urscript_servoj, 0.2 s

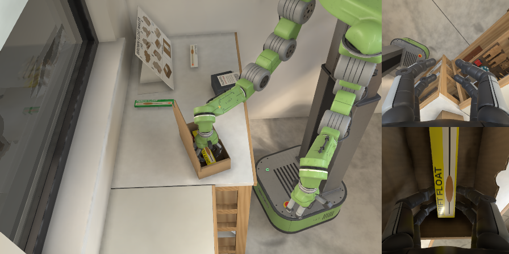R joints -26 28 29 44 137 125 -18, 570 47 43, 0 0 -100, -100 -1 0, 37, tips 18 -26 146, 18 28 146, -18 28 146, -18 -26 146. L joints 41 -27 82 62 70 -159 -126, 360 442 123, 0 0 -100, 91 42 0, 37, tips 18 26 147, 18 -26 147, -18 -26 147, -18 26 147. Torso joints 722. Base. Camera 827 910 1302, -15 -63 -76, -95 31 -8
servoj([-0.4623, 0.4877, 0.5012, 0.7606, 2.3830, 2.1734, -0.3124]) # right
rq_move(179) # right
set_thumb([0.018, -0.026, 0.146]) # right
set_index([0.018, 0.028, 0.146]) # right
set_middle([-0.018, 0.028, 0.146]) # right
set_ring([-0.018, -0.026, 0.146]) # right
servoj([0.7182, -0.4715, 1.4232, 1.0884, 1.2211, -2.7820, -2.2026]) # left
rq_move(181) # left
set_thumb([0.018, 0.026, 0.147]) # left
set_index([0.018, -0.026, 0.147]) # left
set_middle([-0.018, -0.026, 0.147]) # left
set_ring([-0.018, 0.026, 0.147]) # left
set_torso([0.722])
set_base([0.000, 0.000, 0.0000])

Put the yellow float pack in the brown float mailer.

servoj([-0.4622, 0.4866, 0.5003, 0.7616, 2.3846, 2.1718, -0.3119]) # right
rq_move(174) # right
set_thumb([0.018, -0.028, 0.146]) # right
set_index([0.018, 0.029, 0.146]) # right
set_middle([-0.018, 0.029, 0.146]) # right
set_ring([-0.018, -0.028, 0.146]) # right
servoj([0.7178, -0.4713, 1.4240, 1.0872, 1.2213, -2.7824, -2.2018]) # left
rq_move(180) # left
set_thumb([0.018, 0.027, 0.147]) # left
set_base([0.000, 0.000, -0.0004])
